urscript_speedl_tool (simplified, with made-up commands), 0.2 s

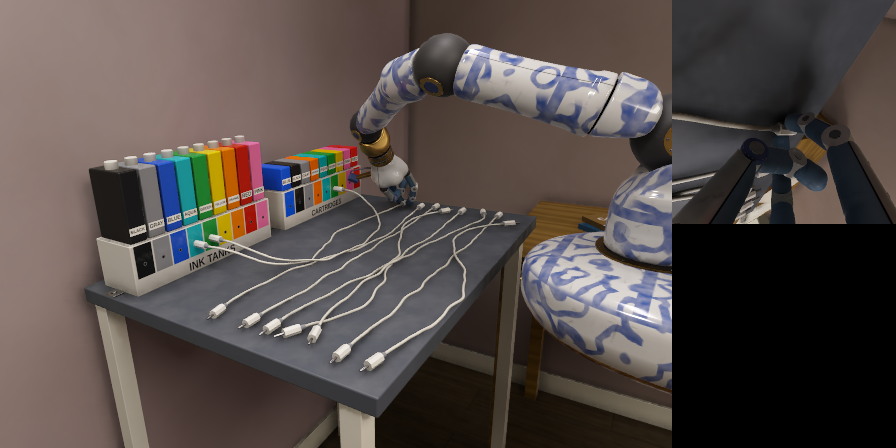R 159 338 1209, 38 82 42, 55 -57 61, 19, tips 0 29 103, 11 3 148, -12 3 148. Base. Camera 352, -1 31 95, 100 4 0

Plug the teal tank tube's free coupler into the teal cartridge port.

speedl(in_tool([0.001, -0.001, -0.003, -0.02, 0.00, -0.03]), a=5)
rq_move(247)
set_thumb([0.000, 0.000, 0.000])
set_index([0.000, 0.000, 0.000])
set_middle([0.000, 0.000, 0.000])
set_base([0.000, 0.000, 0.00])
